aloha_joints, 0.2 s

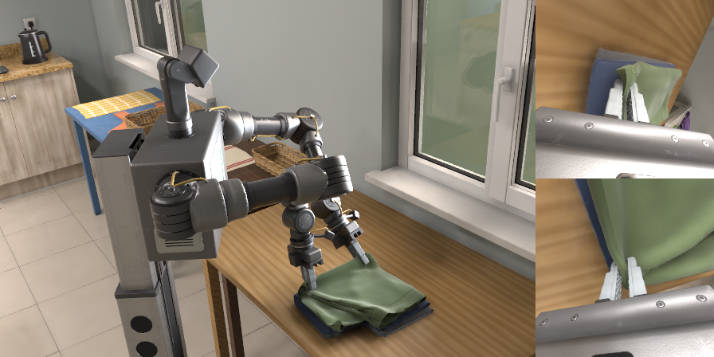R joints 91 -19 -122 103 -70 -7 -3, 359 19 817, 11 -16 -98, 56 -81 20, 11. L joints 76 39 -117 112 -12 -36 -6, 526 123 818, 50 -46 -73, 42 -61 67, 8. Torso joints 745. Base. Camera 355 -1389 1836, -6 90 -43, 100 3 -8
[1.321, 0.673, -2.046, 1.960, -0.207, -0.624, -0.113, 0.07, 1.591, -0.338, -2.124, 1.797, -1.218, -0.116, -0.055, 0.10, 0.745, 0.000, 0.000, 0.000]

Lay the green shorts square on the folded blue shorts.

[1.325, 0.676, -2.047, 1.965, -0.218, -0.625, -0.108, 0.22, 1.589, -0.322, -2.114, 1.803, -1.202, -0.115, -0.068, 0.23, 0.745, 0.000, 0.000, 0.000]
